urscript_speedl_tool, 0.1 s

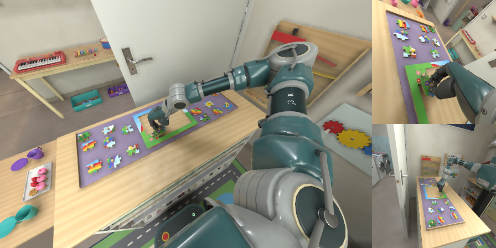R -128 479 357, 0 100 -1, -96 1 27, 3, tips 15 37 125, 24 57 126, 7 53 126, -10 41 62, -21 40 56. Base. Camera 541, 0 78 62, 100 0 0

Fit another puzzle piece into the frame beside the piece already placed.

speedl(in_tool([-0.009, -0.009, 0.038, 0.00, 0.00, 0.00]), a=5)
rq_move(255)
set_thumb([0.000, 0.000, 0.000])
set_index([0.000, 0.000, 0.000])
set_middle([0.000, 0.000, 0.000])
set_ring([0.000, 0.000, 0.000])
set_little([0.000, 0.000, 0.000])
set_base([0.000, 0.000, 0.00])
